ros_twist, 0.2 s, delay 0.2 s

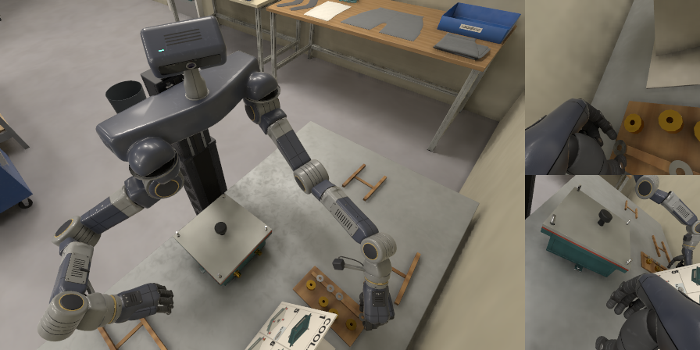R 267 -436 142, 0 -1 -100, 26 97 -1, 40, tips 15 19 124, 21 74 126, 4 74 125, -13 75 122, -28 76 109. L 700 -45 33, 0 0 -100, -67 74 0, 12, tips 15 -28 123, 16 -66 124, 6 -43 73, -10 -40 65, -21 -39 59. Base. Camera 654 -360 916, -47 45 -76, 73 68 -5

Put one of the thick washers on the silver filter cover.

right_twist: {linear: {x: 0.000, y: 0.000, z: 0.000}, angular: {x: 0.00, y: 0.00, z: 0.00}}
right_gripper: {position: 0.040}
right_thumb: {thumb_x: 0.000, thumb_y: 0.000, thumb_z: 0.000}
right_index: {index_x: 0.000, index_y: 0.000, index_z: 0.000}
right_middle: {middle_x: 0.000, middle_y: 0.000, middle_z: 0.000}
right_ring: {ring_x: 0.000, ring_y: 0.000, ring_z: 0.000}
right_little: {little_x: 0.000, little_y: 0.000, little_z: 0.000}
left_twist: {linear: {x: 0.000, y: 0.004, z: -0.015}, angular: {x: 0.00, y: 0.00, z: 0.00}}
left_gripper: {position: 0.018}
left_thumb: {thumb_x: 0.000, thumb_y: 0.000, thumb_z: 0.000}
left_index: {index_x: 0.000, index_y: 0.000, index_z: 0.000}
left_middle: {middle_x: 0.000, middle_y: 0.000, middle_z: 0.000}
left_ring: {ring_x: 0.000, ring_y: 0.000, ring_z: 0.000}
left_little: {little_x: 0.000, little_y: 0.000, little_z: 0.000}
cmd_vel: {linear: {x: 0.000, y: 0.000}, angular: {z: 0.00}}
